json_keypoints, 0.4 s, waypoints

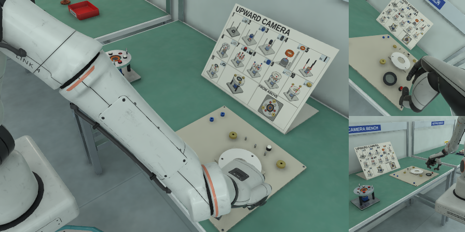R 478 -341 39, 8 2 -100, 99 10 9, 12, tips 25 43 155, 25 91 156, 9 61 105, -14 57 94, -30 56 85. Camera 101 -565 720, 48 56 -68, 76 -65 0
{"arm": {"points": [468.1, -343.0, 158.7, 462.5, -342.2, 37.8, 494.0, -339.1, 40.6], "thumb": [24.6, 42.9, 154.7], "index": [24.7, 90.5, 156.4], "middle": [9.0, 61.2, 105.0], "ring": [-14.2, 57.2, 93.8], "little": [-30.4, 55.6, 84.7]}}

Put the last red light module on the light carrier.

{"arm": {"points": [466.8, -346.9, 142.5, 462.0, -347.6, 21.5, 493.4, -344.5, 24.4], "thumb": [24.7, 42.3, 154.7], "index": [25.3, 90.9, 156.7], "middle": [8.9, 61.4, 105.3], "ring": [-14.6, 57.4, 93.4], "little": [-30.0, 55.6, 84.7]}}
